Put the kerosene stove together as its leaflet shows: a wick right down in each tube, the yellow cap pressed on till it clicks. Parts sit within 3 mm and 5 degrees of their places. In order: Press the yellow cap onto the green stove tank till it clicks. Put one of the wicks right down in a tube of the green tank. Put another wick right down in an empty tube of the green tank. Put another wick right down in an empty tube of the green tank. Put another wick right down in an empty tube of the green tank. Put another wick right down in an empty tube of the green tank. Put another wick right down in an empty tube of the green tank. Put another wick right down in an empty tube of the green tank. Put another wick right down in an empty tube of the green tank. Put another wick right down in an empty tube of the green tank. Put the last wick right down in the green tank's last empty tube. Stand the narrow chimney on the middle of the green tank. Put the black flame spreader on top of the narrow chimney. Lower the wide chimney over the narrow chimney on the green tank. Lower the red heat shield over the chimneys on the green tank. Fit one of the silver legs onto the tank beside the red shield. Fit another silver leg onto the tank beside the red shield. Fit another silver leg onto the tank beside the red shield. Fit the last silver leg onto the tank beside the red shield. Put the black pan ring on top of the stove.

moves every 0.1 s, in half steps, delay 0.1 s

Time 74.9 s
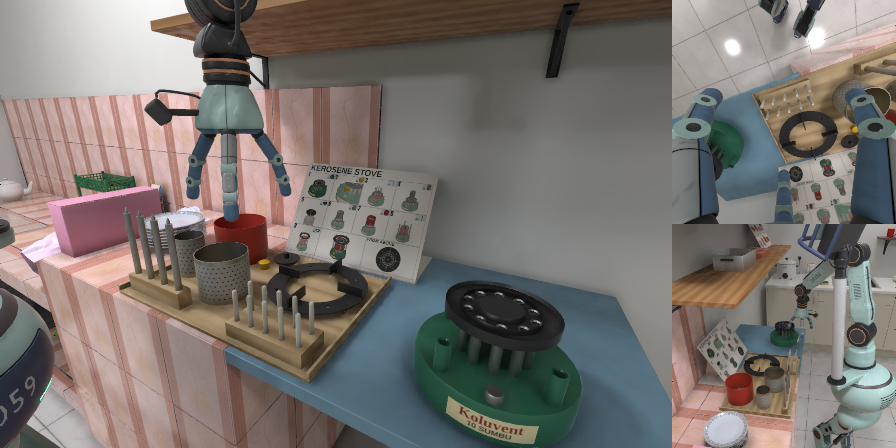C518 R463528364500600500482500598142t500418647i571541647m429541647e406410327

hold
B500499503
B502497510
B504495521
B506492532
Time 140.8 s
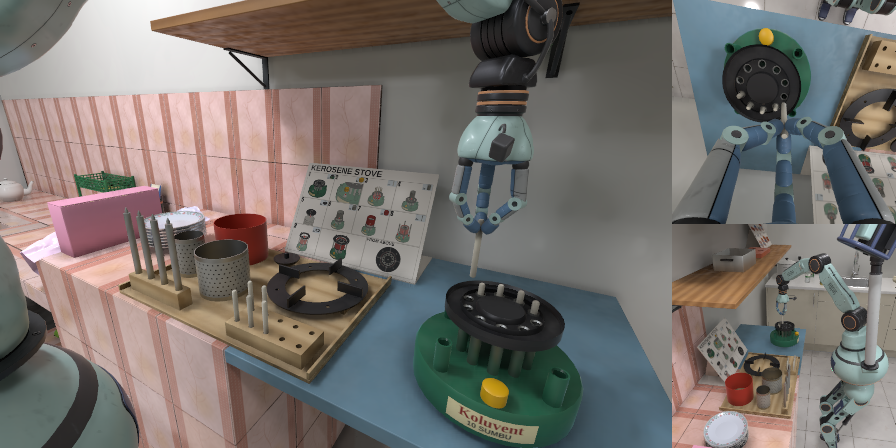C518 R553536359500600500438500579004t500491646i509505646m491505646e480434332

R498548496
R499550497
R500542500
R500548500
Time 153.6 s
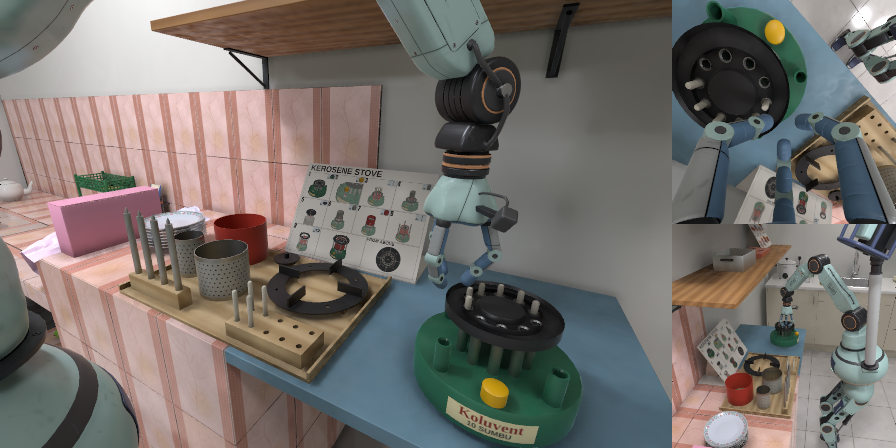C518 R540555356500600501406500534029t500477646i520511646m481511647e478433333

R403490539499506502500
R403492539499508502500
R404494537501508503500
R405496535502508501500
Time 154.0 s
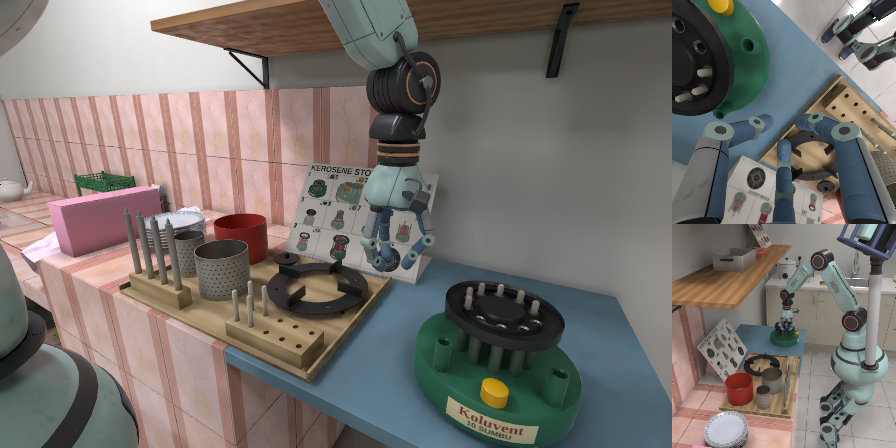C518 R519552364501600500408501539030t500477646i520511646m480511646e466426335

R403500534500508500500
R403504534499508502500
R402506536501508503500
R402508536501508503500
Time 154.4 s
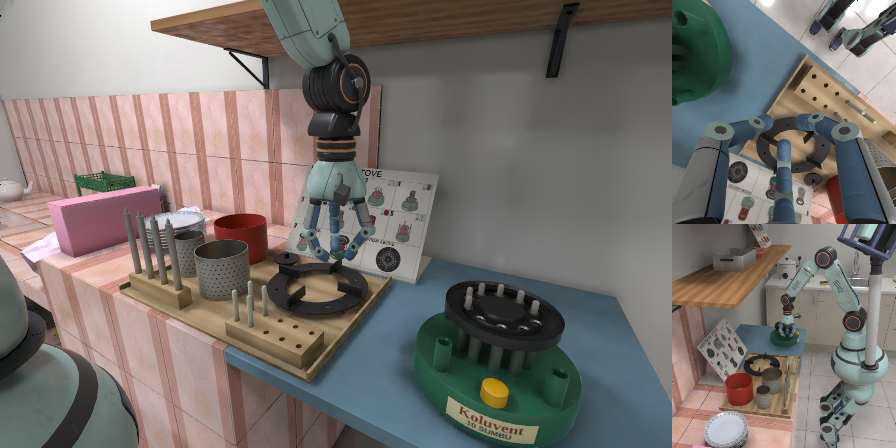C518 R497552372501600500411501545030t500477646i520511646m480511646e455421337

R403510534501506503500
R407510532501506503500
R415512530502506501500
R434516524
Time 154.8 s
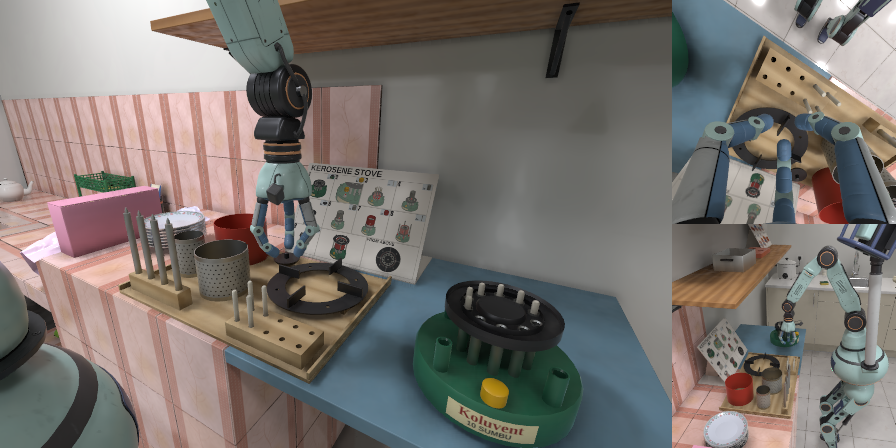C518 R476554379501600499413501550030t500477646i520511646m480511646e447419339

R458518516501502503500
R480524508
R493528503
R500520500500500500500
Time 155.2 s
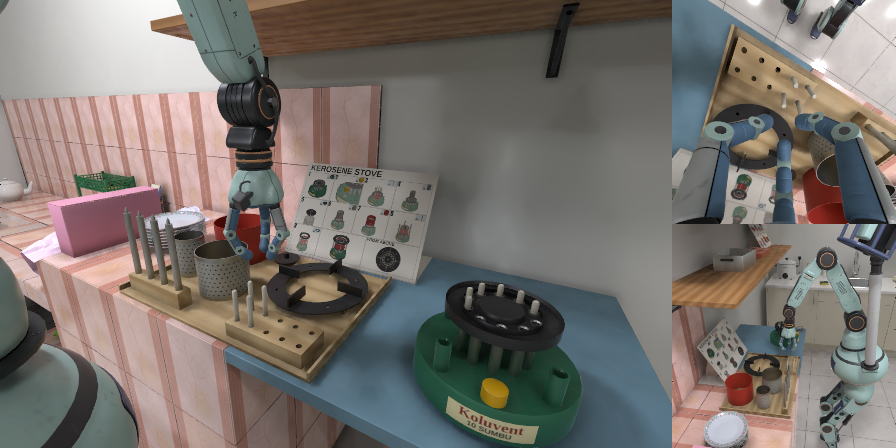C518 R466558383500600500414500551030t500477646i520511646m480511646e444420344

R500510500
hold
hold
hold
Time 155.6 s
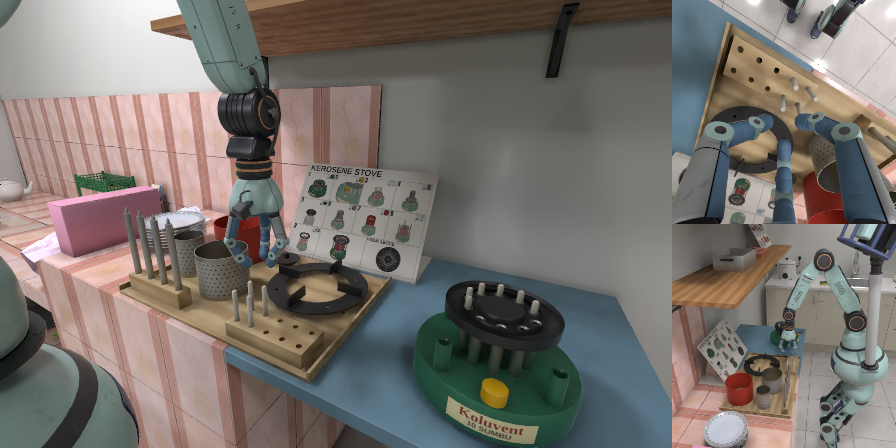C518 R465561383500600500414500551030t500477646i520511646m480511646e445422346

R501522498t500504500i496498500m504498500
R502546497
R503560499t500504500i496498500m504498500
R502562501t500504500i496497500m504498500
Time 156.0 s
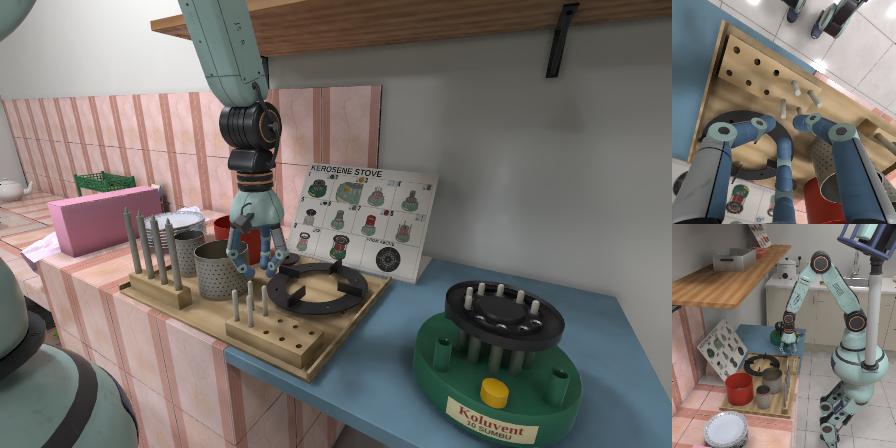C518 R466568383500600500414500551023t500481646i517510647m483510646e447425349

R500550500t500504500i496498500m504498500
R500528500t500504500i496497500m504497500
R500512500t500504500i496498500m504497500
Rt500504500i496497500m504497500
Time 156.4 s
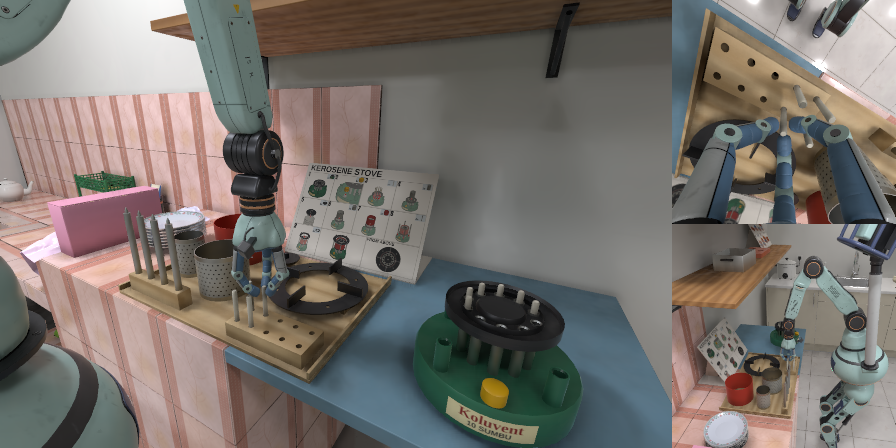C518 R466577383500600500414500551013t500485646i513507647m488507647e451431357

Rt500504500i496498500m504498500
Rt500502499i496498498m504498498
Rt500505498i493496496m507496496
Rt500507496i489494493m511494493
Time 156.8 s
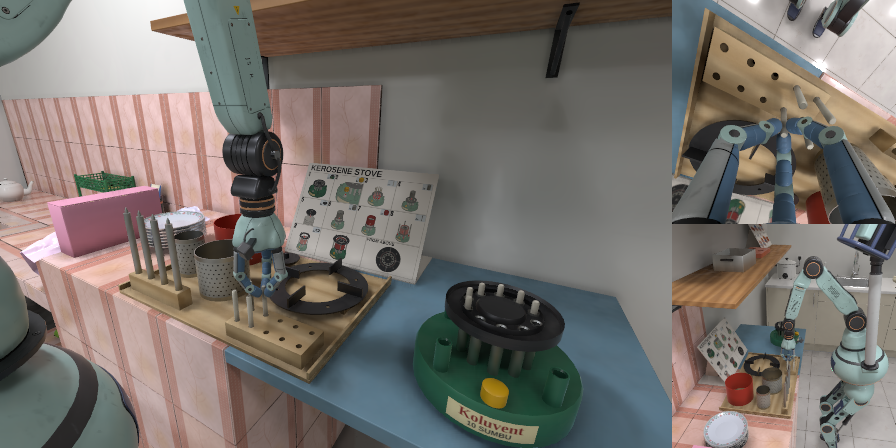C518 R466577383500600500414500551006t500488646i510505647m491505647e451432357

hold
Rm509495494
R500498500i491495495
R500486500m509495495
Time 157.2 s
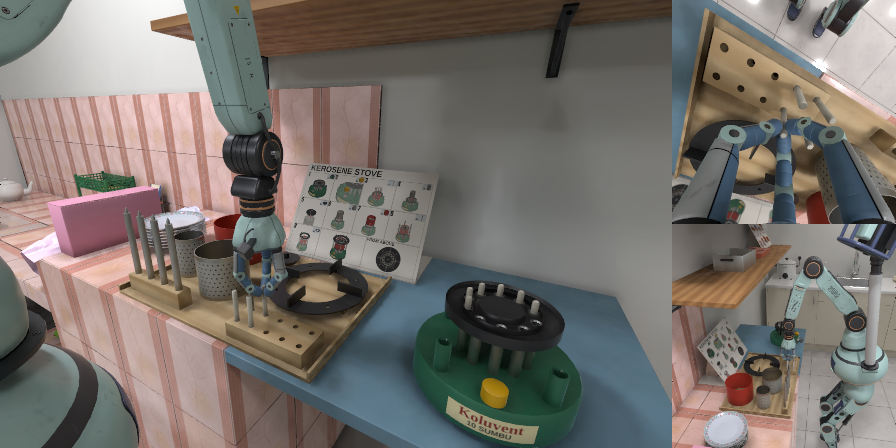C518 R466577383500600500414500551004t500489646i509505646m492505646e451432357

R501468498
R501444498
R504424498500502500500
R515422491500504500500
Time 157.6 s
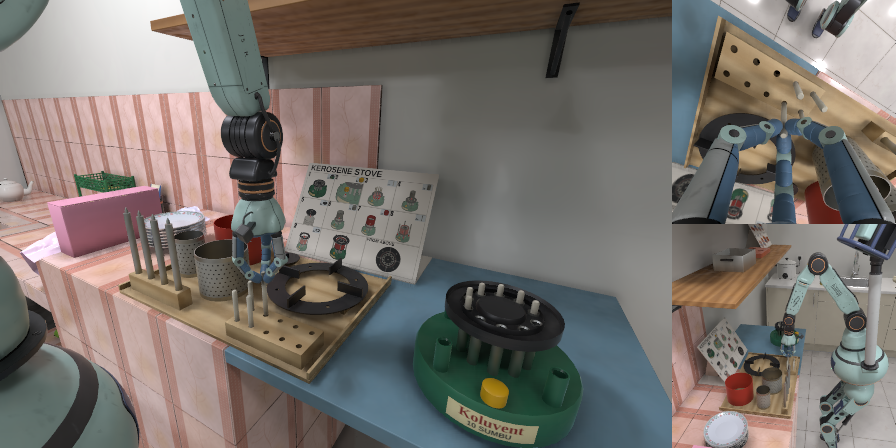C518 R466567383500600500414500552004t500489646i509505646m492505646e449427352

R533432483500506500500
R557448475500508500500
R577464467499510502500
R589472460499512502500
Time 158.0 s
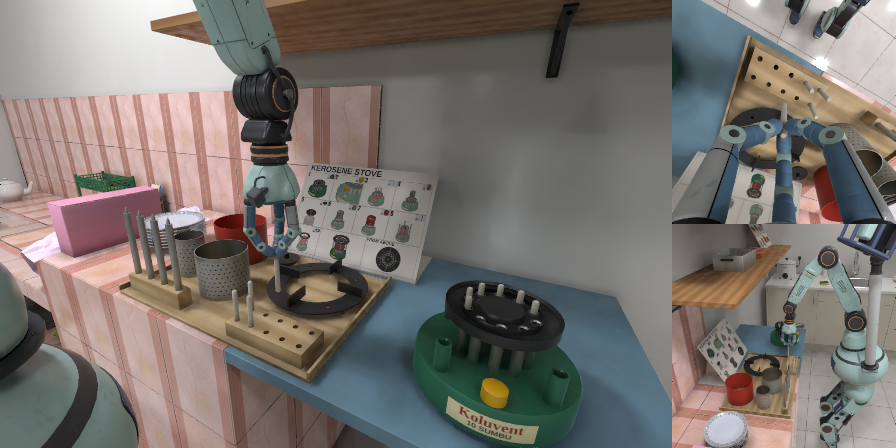C518 R475554378500600501417500556004t500489646i509505646m492505646e446419339

R594472459498514499500
R595474457498514499500
R595476457498514499500
R595478457499514497500
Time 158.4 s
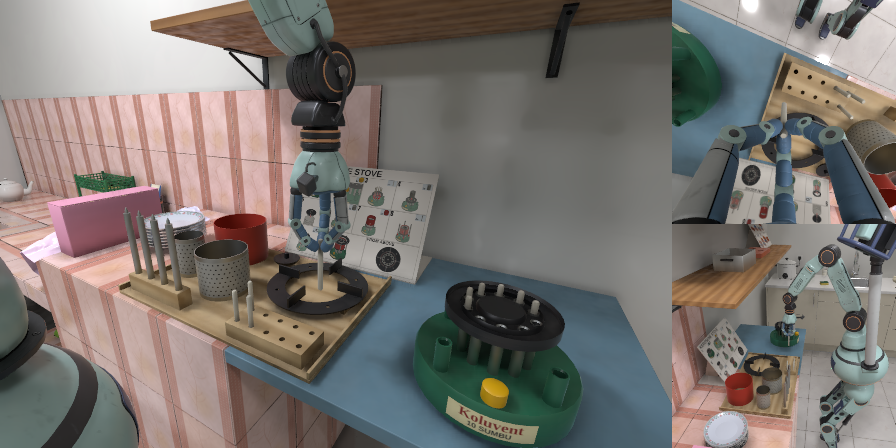C518 R496548369499600500423499564004t500489646i509505646m492505646e451418334

R597480458499516497500
R597482458498516499500
R597484458498514499500
R594482459498514499500
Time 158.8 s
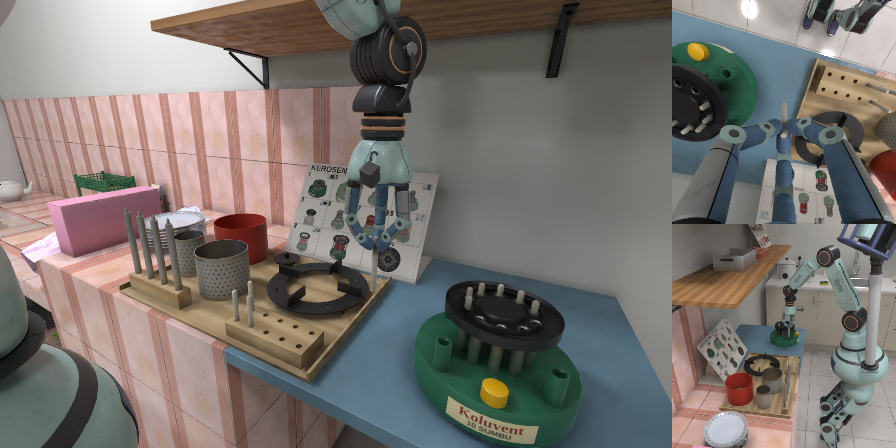C518 R517543360500600500431499573004t500489646i509505646m492505646e460420331

R594478459498514499500
R592476458501512498500
R590474459501510498500
R580476462498508499500
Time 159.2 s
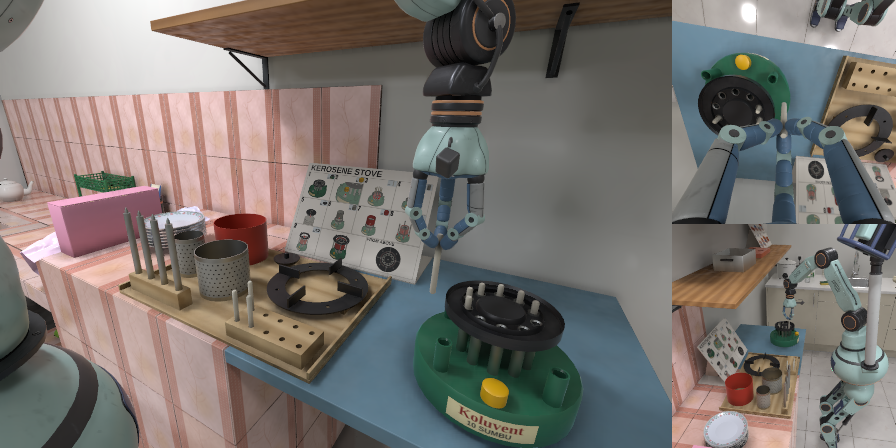C518 R538538351500600501439499579004t500489646i509505646m492505646e469425328

R565482471498508499500
R540492483
R518502490t500507496i491494495m508494495
R507504497
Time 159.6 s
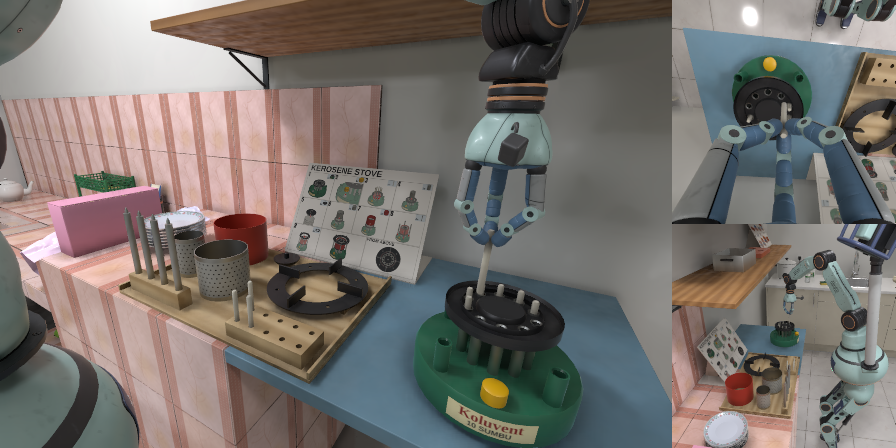C518 R550536346499600500442500582004t500489646i509505646m492505646e477429326

R503504499
R500504500
hold
hold
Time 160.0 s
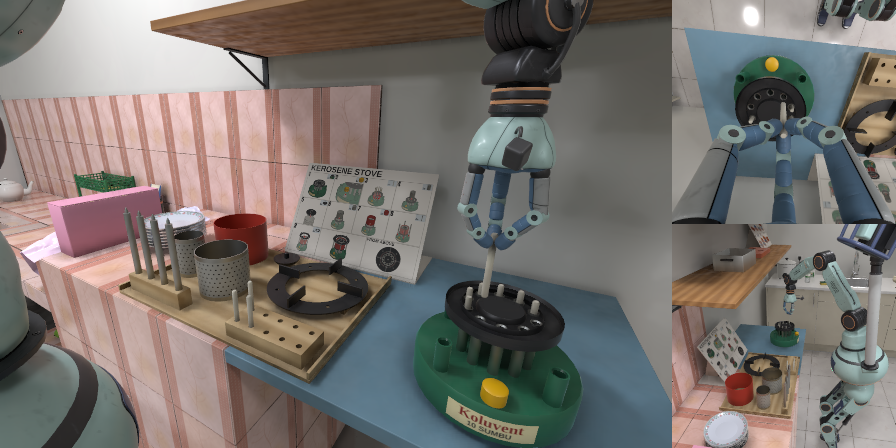C518 R551536345500600500442500582004t500489645i509504646m491504646e477430326

hold
R498522499
R498542496
R499546497
R501540498
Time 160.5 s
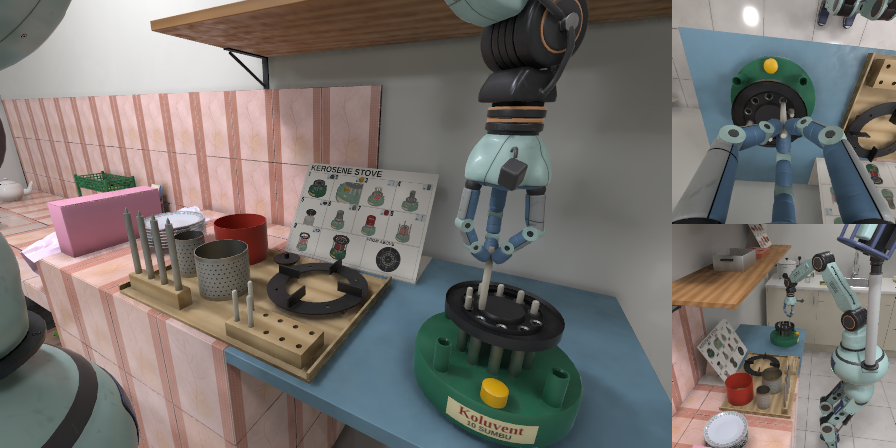C518 R550542345500600500442500582004t500489645i509504646m491504646e479431326

R500548500
R499554502
R499560502
R502560501
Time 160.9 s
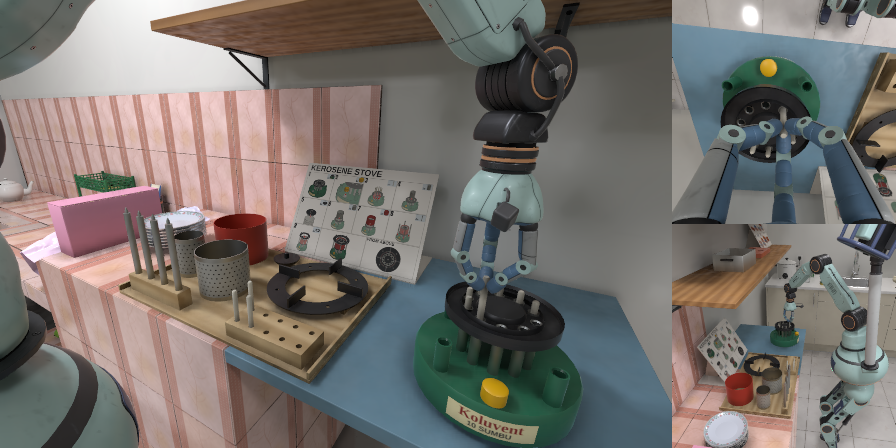C518 R550553345500600500442500582004t500489645i509504646m491504646e483435328

R502550501
R501534503
R499516502
hold
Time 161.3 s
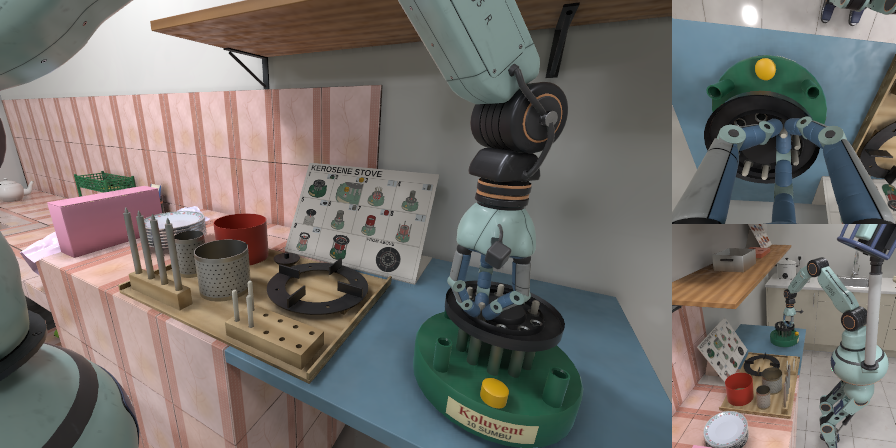C518 R550563345500600500442500582004t500489645i509504646m491504646e488441329

R500502500
hold
Rt500506498i494497497m506496497
Rt500502499i498499499m502499499
R500500500t500499500i501501500m499501500
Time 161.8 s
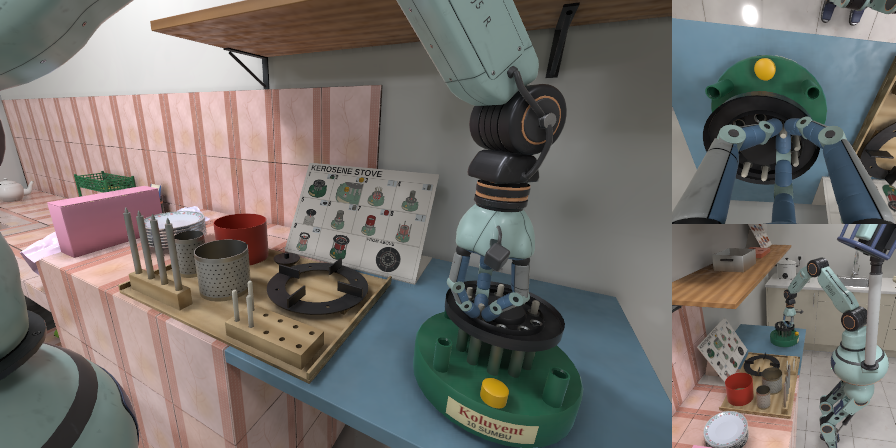C518 R550563345500600500442500582005t500489646i509504646m491504646e488441329

Rt500497500i503502500m497502500
Rt500495500i504502500m496502500
Rt500489500i511506500m490506500
Rt500492501i509505501
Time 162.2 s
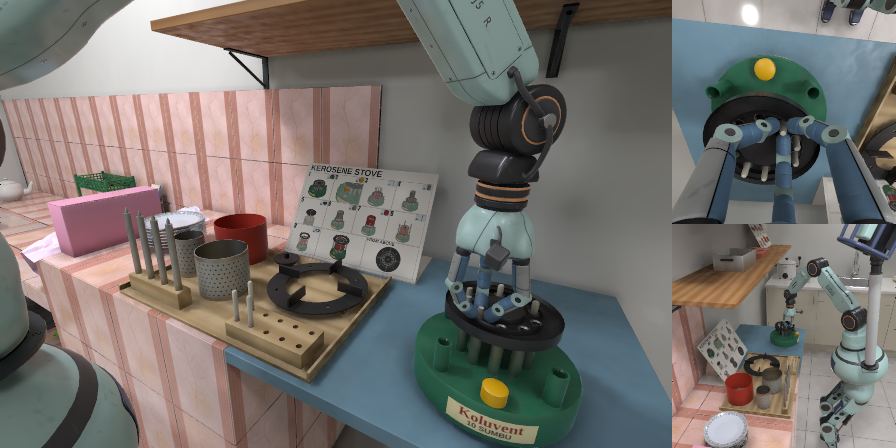C518 R550563345500600500442500582013t500484646i512506646m488506646e488441329

Ri506504501m494504501
Rm496503501
Rt500499500m496502501
R500498500m496502501
R500488500
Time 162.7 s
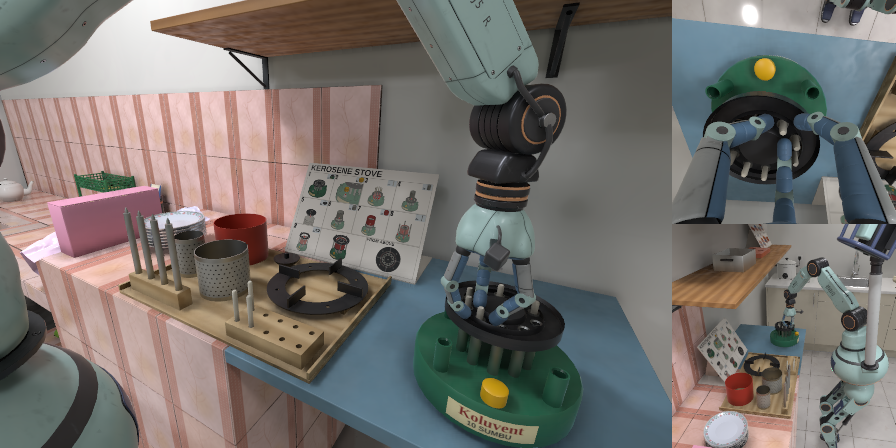C518 R550563345500600500442500582028t500478647i519511647m482511646e488441329

R500474500t500499500m496501501
R496460502m500500501
R487452506m501499500
R464454515
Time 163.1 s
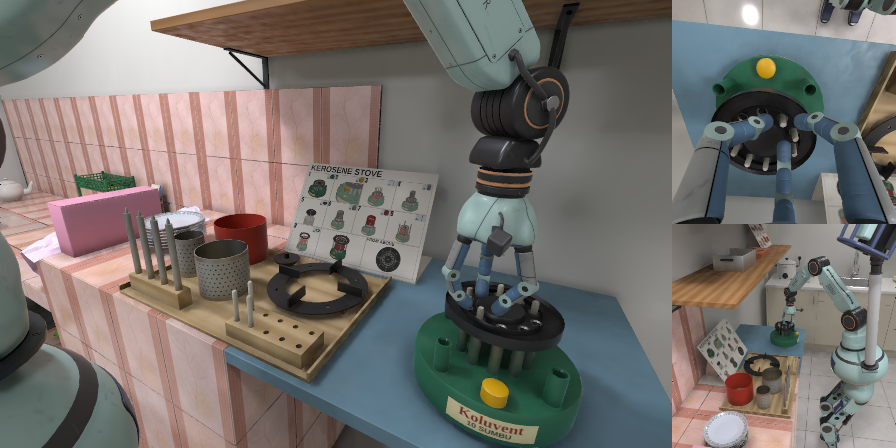C518 R550557345500600500442500582031t500477647i519511647m478512647e485438329

R441460524
R421472529
R407484532500498500500
R403494532
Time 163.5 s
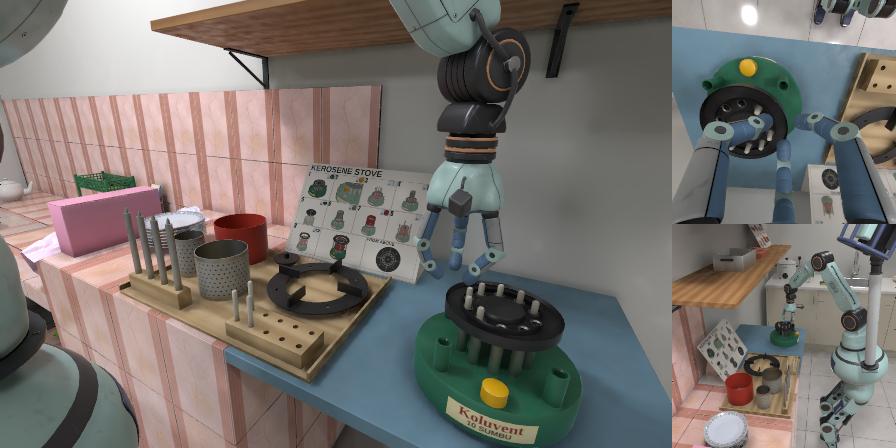C518 R538549350501600500442500582030t500477647i519511647m479512647e475429329

R401502533501498503500
R401508533501498503500
R400510532
R400510532499498502500
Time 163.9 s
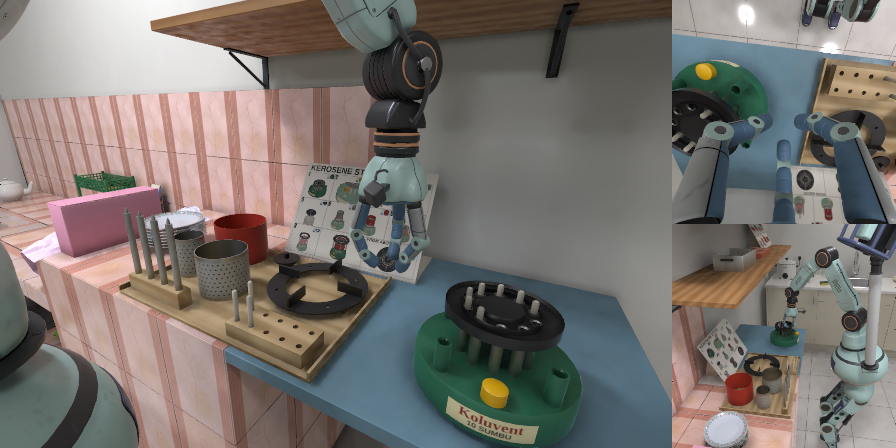C518 R516549357501600500441500581030t500477647i519511647m479512647e462422331

R401510533
R401512533502498501500
R400514532
R400514532501498503500
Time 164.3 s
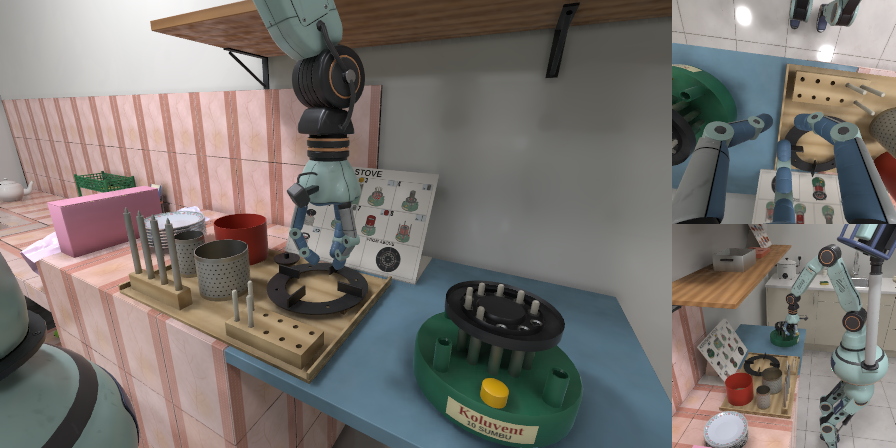C518 R494551364501600500440501580030t500477647i519511647m479512647e452418332

R403514532501498503500
R407514532502498501500
R411514530
R430516523501498503500
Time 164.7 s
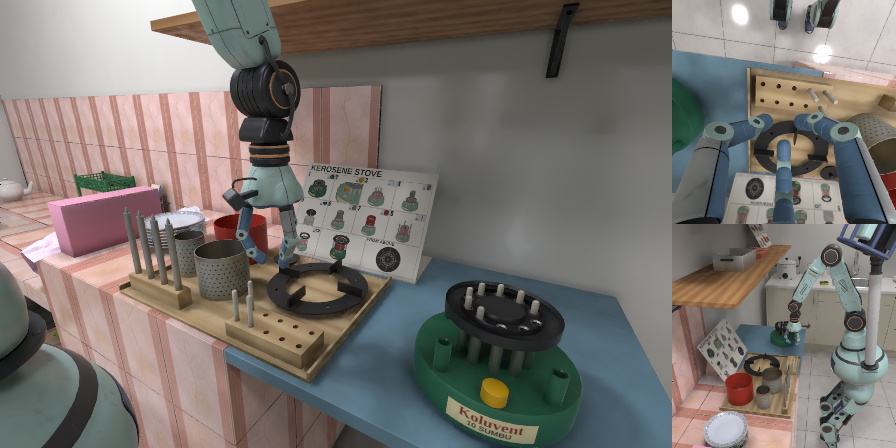C518 R472554371501600500439501579030t500477647i519511647m479512647e444416335

R450518517
R476524511
R493526503
R500518500
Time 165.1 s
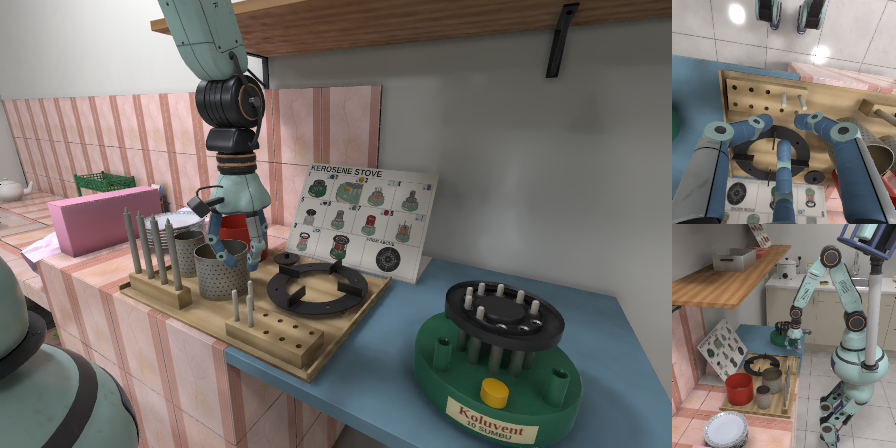C518 R461558375500600500438500579030t500477647i519511647m479512647e442418340

R500510500
hold
hold
hold
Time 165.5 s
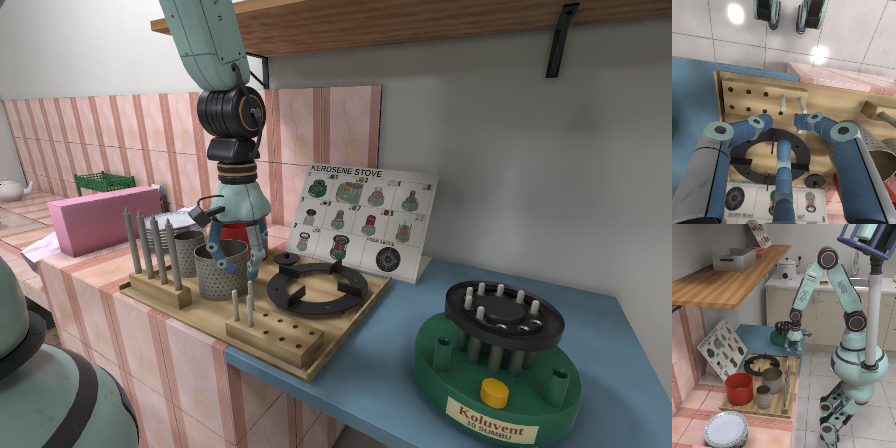C518 R461561375500600500438500579030t500477647i519511647m479512647e443419342

R501522498t500505500i496498500m505498500
R501546498
R501560498t500505500i496498500m505497500
R500562500t500505500i495498500m505497500
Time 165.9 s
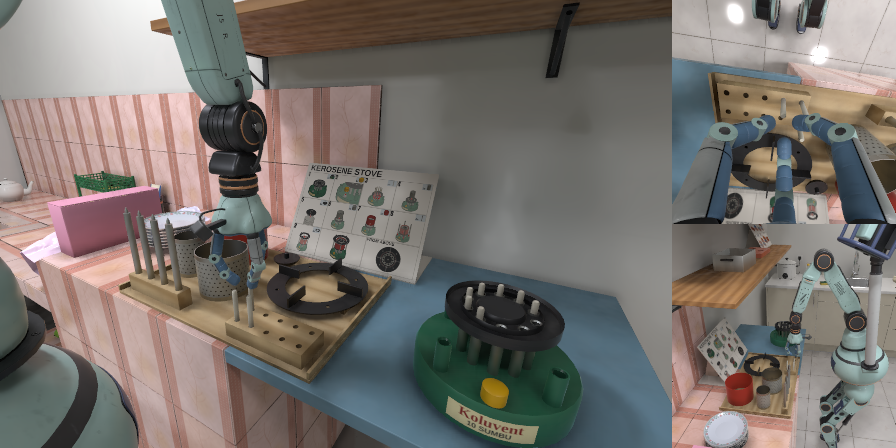C518 R461568374500600500438500579022t500481647i516509647m483510647e446422346

R500548500t500505500i496498500m505497500
R500528500t500505500i495497500m505497500
R500512500t500505500i495497500m505497500
Rt500501499i498499499m502499499
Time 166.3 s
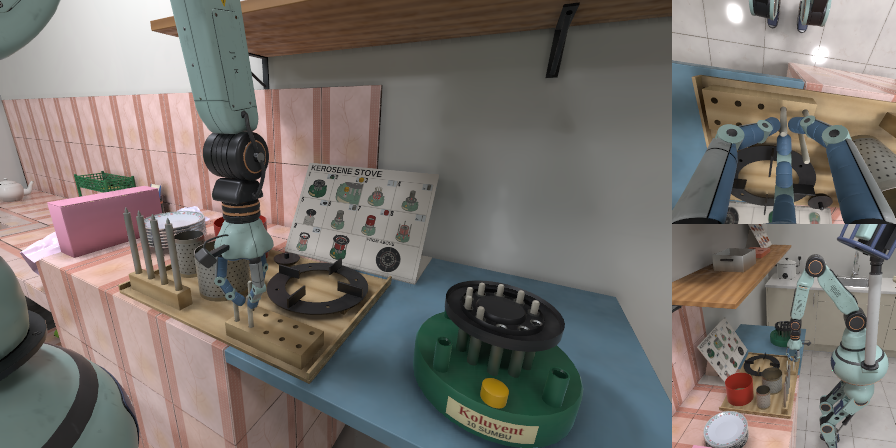C518 R461577374500600500438500579010t500487647i512507647m489507647e450429355

Rt500505498i494496497m507496497
Rt500508496i490494494m510494494
Rt500509496i489494494m511494494
hold
